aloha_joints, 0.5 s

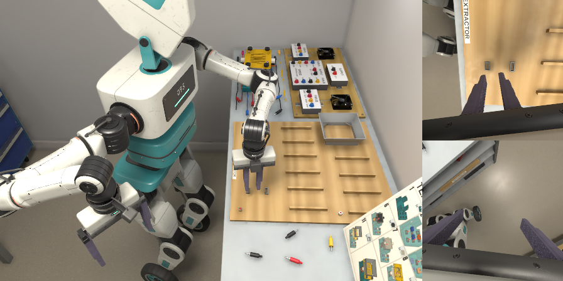R joints 82 112 -53 124 -70 112 -139, 219 -470 229, 0 0 -100, -40 -92 0, 128. L joints 78 1 -80 85 77 -99 21, 416 -63 64, 0 1 -100, 87 49 0, 27. Torso joints 369. Base. Camera 640 -770 993, -33 64 -69, 91 41 -6
[1.359, 0.015, -1.388, 1.476, 1.342, -1.735, 0.369, 0.21, 1.435, 1.955, -0.931, 2.173, -1.217, 1.957, -2.427, 1.00, 0.369, 0.000, 0.000, 0.000]

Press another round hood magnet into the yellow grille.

[1.349, 0.015, -1.392, 1.472, 1.330, -1.719, 0.368, 0.21, 1.435, 1.955, -0.932, 2.172, -1.216, 1.957, -2.428, 1.00, 0.369, 0.000, 0.000, -0.001]
